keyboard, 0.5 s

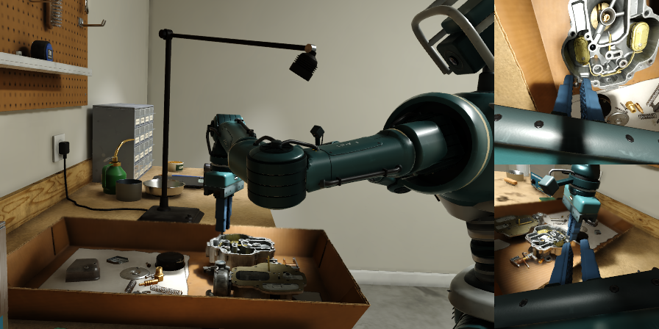R 89 186 1030, -71 21 -67, -68 -42 59, 12. L -36 280 909, 0 100 0, -35 0 -94, 12. Camera 368, 1 16 99, 100 -6 0

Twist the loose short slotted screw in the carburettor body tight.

L> q60 j1
